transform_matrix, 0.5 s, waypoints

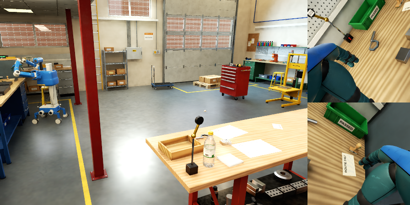R 591 -163 207, 0 0 -100, 100 0 0, 96, tips 15 -12 123, 21 106 124, 4 106 125. L 462 217 239, 0 0 -100, -100 0 0, 96, tips 15 12 123, 21 -106 124, 4 -106 125. Base. Camera -2230 4501 798, -1 -96 -28, -100 1 0
right matrix: 0.000 1.000 -0.004 0.591 1.000 0.000 0.000 -0.163 0.000 -0.004 -1.000 0.207; gripper: 0.096; thumb: 0.015 -0.012 0.123; index: 0.021 0.106 0.124; middle: 0.004 0.106 0.125
left matrix: 0.000 -1.000 -0.003 0.462 -1.000 0.000 0.000 0.217 0.000 0.003 -1.000 0.239; gripper: 0.096; thumb: 0.015 0.012 0.123; index: 0.021 -0.106 0.124; middle: 0.004 -0.106 0.125
base: 0.000 0.000 0.000

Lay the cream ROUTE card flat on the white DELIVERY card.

right matrix: 0.000 1.000 -0.001 0.590 1.000 0.000 0.000 -0.161 0.000 -0.001 -1.000 0.207
left matrix: 0.000 -1.000 -0.001 0.462 -1.000 0.000 0.000 0.218 0.000 0.001 -1.000 0.239
base: 0.019 0.003 0.252
